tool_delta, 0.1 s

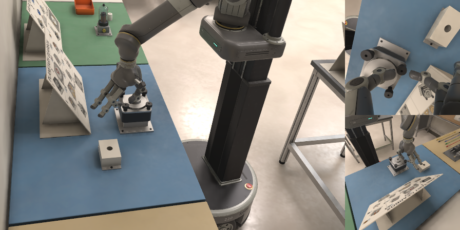R -72 918 1280, 0 100 1, -79 0 -62, 30, tips 0 -28 158, 30 124 157, 0 26 161, -30 122 160. Base. Camera 1044, 7 59 80, 99 -12 0

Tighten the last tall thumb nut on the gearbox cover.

R500499506499500500501t500500500m500500500r500504496 B500500500
